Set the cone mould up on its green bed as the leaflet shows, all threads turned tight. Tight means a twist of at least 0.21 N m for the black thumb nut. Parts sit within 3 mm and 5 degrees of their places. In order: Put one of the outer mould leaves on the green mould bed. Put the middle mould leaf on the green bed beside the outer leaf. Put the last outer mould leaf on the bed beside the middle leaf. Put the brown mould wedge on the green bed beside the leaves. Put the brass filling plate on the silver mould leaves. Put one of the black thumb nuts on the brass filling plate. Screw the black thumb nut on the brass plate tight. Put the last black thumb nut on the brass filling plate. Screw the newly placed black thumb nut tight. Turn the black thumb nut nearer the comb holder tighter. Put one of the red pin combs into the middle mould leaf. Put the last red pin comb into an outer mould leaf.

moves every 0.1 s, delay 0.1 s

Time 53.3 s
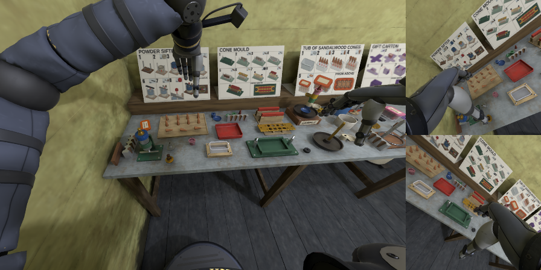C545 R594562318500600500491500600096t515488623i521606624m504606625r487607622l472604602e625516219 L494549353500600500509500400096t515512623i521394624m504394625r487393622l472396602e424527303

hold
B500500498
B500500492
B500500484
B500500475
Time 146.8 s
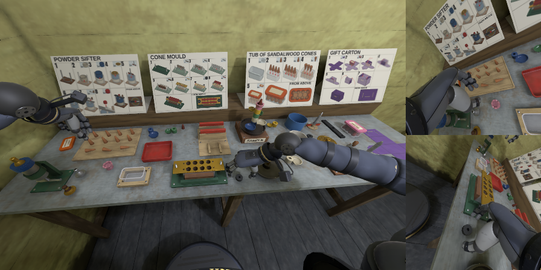C545 R539629318500600500402500519066t515506624i524587625m506588625r490540566l479539559e629570273 L395586337500600501541501409022t515471624i524435626m506434625r490460566l479461559e363548245

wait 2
R500503500t500506500i500494500m500495500
R500507500500499499500
R500510500t500506500i500494500m500495500
R500511501t500505500i500495500m500495500
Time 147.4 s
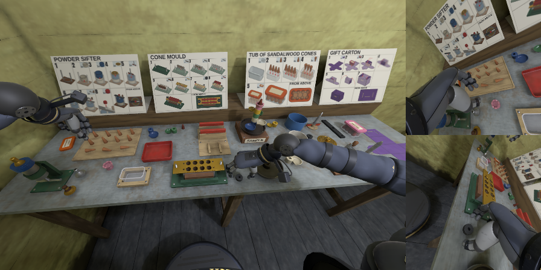C545 R539631318500600500402500518057t515511624i524582625m506583625r490540566l479539559e628571273 L395586337500600501541501409022t515471624i524435626m506434625r490460566l479461559e363548245

R501509500t500504500i500495500m500495500
R501507500t500504500i500495500m500495500
Rt500504500i500495500m500495500
Rt500504500i500495500m500495500
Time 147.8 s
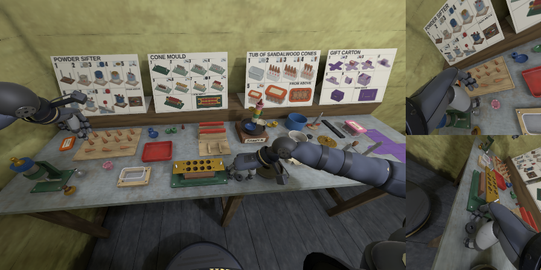C545 R539634319500600500402501518046t515516624i524576625m506577625r490540566l479539559e628572273 L395586337500600501541501409022t515471624i524435626m506434625r490460566l479461559e363548245

Rt499504500i500495500m500495500
Rt499504500i500495500m500496500
Rt500504500i500495500m500496500
Rt500504500i500495500m500496500
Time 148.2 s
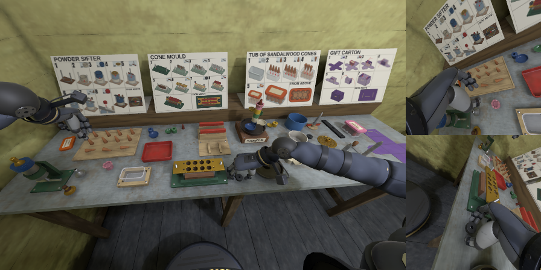C545 R539634319500600500402500518035t515520624i524570625m506572625r490540566l479539559e628572273 L395586337500600501541501409022t515471624i524435626m506434625r490460566l479461559e363548245

Rt500504500i500495500m500496500
Rt500504500i500495500m500496500
Rt500504500i500495500m500496500
Rt500501500i499500500m500496500
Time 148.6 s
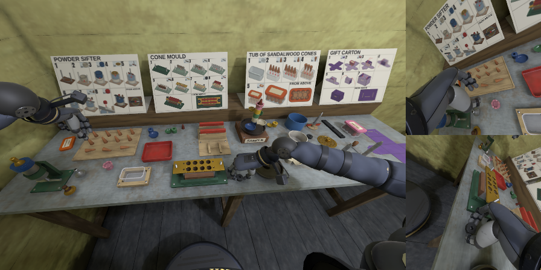C545 R539634319500600500402500518026t515524624i524564625m506567625r490540566l479539559e628572273 L395586337500600501541501409022t515471624i524435626m506434625r490460566l479461559e363548245

Rt500499500m500496500
Ri500501500m500495500
R500499500t501506499i500496499m500499499
R500493500t501514497i500493498m500498498r500500497l500500498
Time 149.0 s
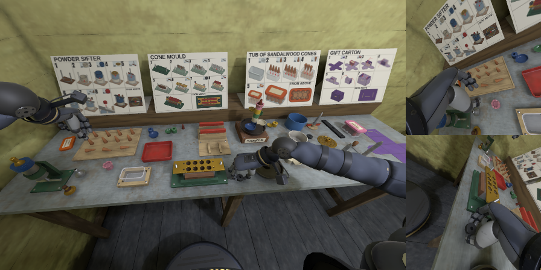C545 R539634319500600500402500518025t515523625i524565626m506563626r490540566l479539559e628572273 L395586337500600501541501409022t515471624i524435626m506434625r490460566l479461559e363548245

R499485500t501516497i499493498m500497498l501500497
R498477500t501513497r500500497
R496472501m500495498r500500497l501501498
R489467505t501511497l500500498
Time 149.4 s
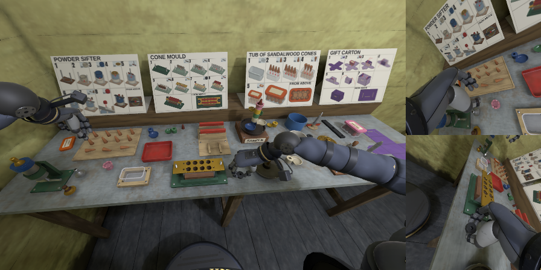C545 R539627319500600500402500518022t515527624i524564625m506564625r490540563l479539557e628570273 L395586337500600501541501409022t515471624i524435626m506434625r490460566l479461559e363548245

R481465508500500500500r500500497l500500498
R472470511e485497528
R467477513r500500497l500501498
R468484513
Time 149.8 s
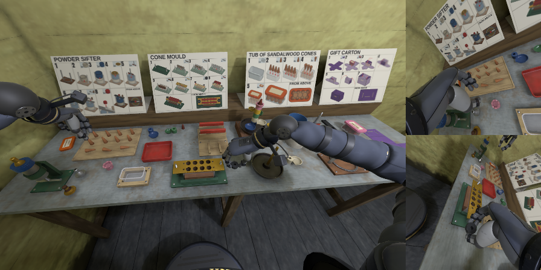C545 R530614323500600500402500518022t515526624i524564625m506564625r491540560l479540554e624569281 L395586337500600501541501409022t515471624i524435626m506434625r490460566l479461559e363548245

R472491512
R481500508501500501500r499501498l500501498
R489506504
R495506502
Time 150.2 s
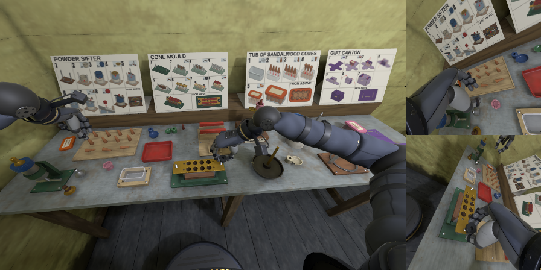C545 R520611327500600500402500518022t515526624i524564625m506564625r490541557l478541552e616570292 L395587337500600501541500409022t515471624i524435626m506434625r490460566l479461559e363548245

Rr500502499
hold
hold
R500500500
R501501501
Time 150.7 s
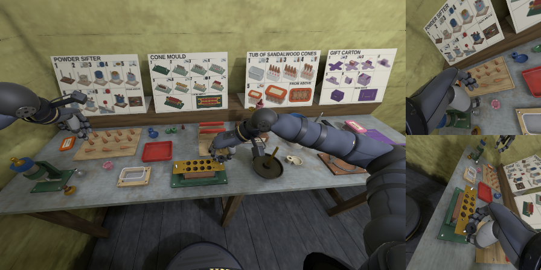C545 R519612327500600500402500518022t515526624i524564625m506564625r490543556l478541551e615571293 L395586337500600501541501409022t515471624i524435626m506434625r490460566l479461559e363548245

R501502501
R501503500
R500504500
R500505500
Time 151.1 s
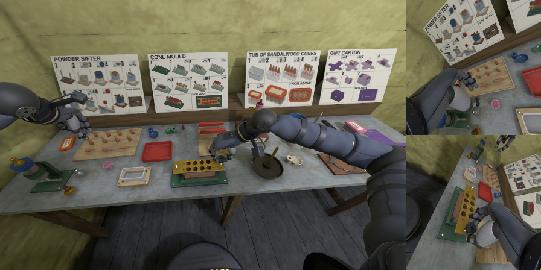C545 R519613328500600500402500518022t515526624i524564625m506564625r490543556l478541551e615572293 L395586337500600501541501409022t515471624i524435626m506434625r490460566l479461559e363548245

R500505500
R500505500
R500506500
R500506500
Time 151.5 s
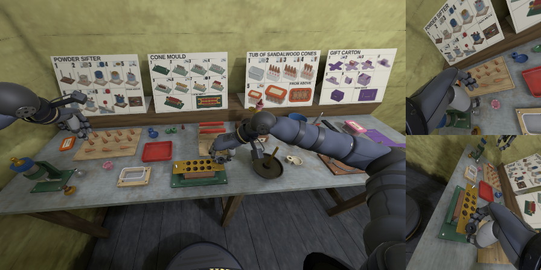C545 R519615328500600500402500518022t515526624i524564625m506564625r490543556l478541551e615572293 L395586337500600501541501409022t515471624i524435626m506434625r490460566l479461559e363548245

R500505500499500500500
hold
R500502500t502514497i499493498
Rt502515496i499492498m500494498
R500500500t502517496i499491498m500493498
hold
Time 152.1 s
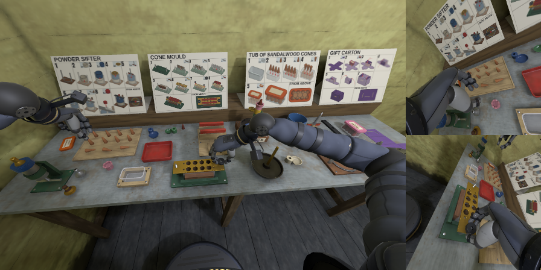C545 R519617328500600500402500518022t515526624i524563625m506563625r490543556l478541551e615573292 L395586337500600501541501409022t515471624i524435626m506434625r490460566l479461559e363548245

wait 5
Rt501508498i499496499m500497499
R500500500t500499500i500501500m500501500
Rt500498500i500502500m500502500
R500499500t500497500i500503500m500503500
Rt500497500i500504500m500504500
Rt500497500
Rt500499500i500504500m500503500r500498503l500499503
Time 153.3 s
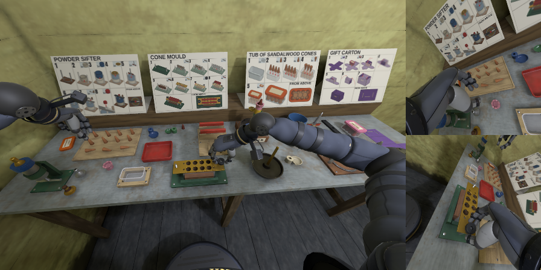C545 R519617328500600500402500518028t515523624i524566626m507567625r490543556l478541551e615573292 L395586337500600501541501409022t515471624i524435626m506434625r490460566l479461559e363548245

Rt500501500m500502500r500498506
Rr500498506l501497504
R499501500r500500502l501499504
R497502500501500499500r500500502l501499504
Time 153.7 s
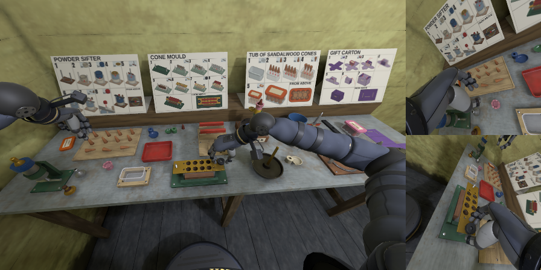C545 R519617328500600500402500518032t515522624i524570626m507570625r490540561l478540554e615573292 L395586337500600501541501409022t515471624i524435626m506434625r490460566l479461559e363548245

R497503499r500500502
R496502497t500501500l500500502
R492502492r500500502
R488501490r500500502
